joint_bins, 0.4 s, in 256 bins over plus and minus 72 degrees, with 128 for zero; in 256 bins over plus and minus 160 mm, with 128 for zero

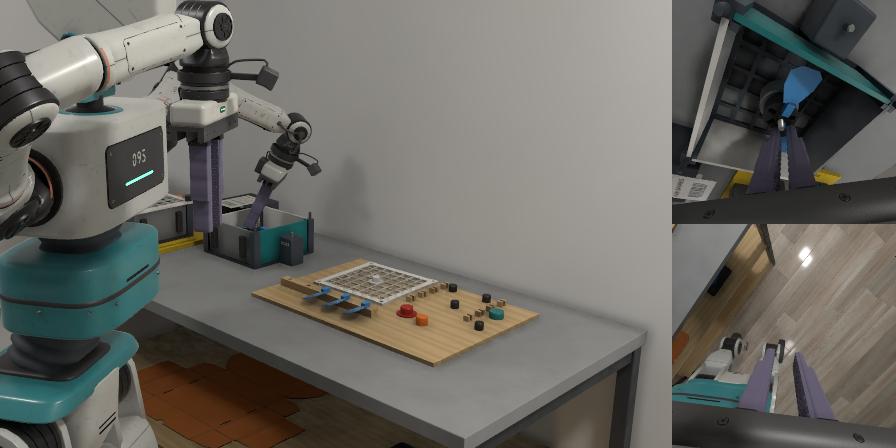R joints 137 44 -98 113 -50 100 -110, 330 -175 1189, 0 0 -100, 0 -100 0, 26. L joints 40 109 -74 73 -78 87 -31, 93 714 925, -42 -5 -90, 9 -100 2, 9. Torso joints 389. Base. Camera 761 -1284 1521, -21 94 -27, 97 23 2

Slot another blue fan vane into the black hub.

128 128 128 128 128 128 128 52 128 128 128 128 128 128 128 48 128 128 128 128
